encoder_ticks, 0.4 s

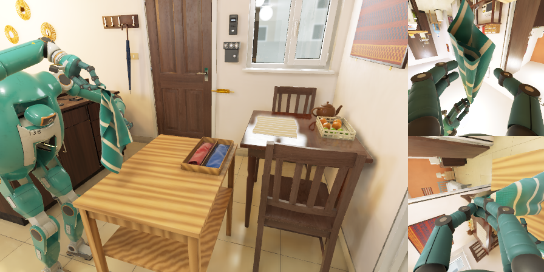R joints 110 46 -57 112 51 -102 -99, 547 -39 1218, 85 0 -53, -53 0 -85, 0, tips 0 -7 146, 12 5 148, -12 7 148. L joints 37 59 -41 118 -32 -5 -5, 514 76 989, 63 -77 1, 77 63 8, 64, tips 0 41 145, 12 -40 147, -12 -40 147. Torso joints 462. Base. Camera 1179 -703 1356, -29 88 -39, 95 31 -1
3303,2569,1402,3327,2633,892,921,0,0,-7,146,12,5,148,-12,7,148,2472,2714,1585,3389,1686,1995,1993,64,0,41,145,12,-40,147,-12,-40,147,462,0,0,2048

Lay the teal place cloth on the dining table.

3303,2569,1402,3327,2633,892,921,0,0,5,140,12,-7,143,-12,-3,143,2537,2681,1531,3355,1696,1964,1986,64,0,41,145,12,-40,147,-12,-40,147,462,0,0,2048
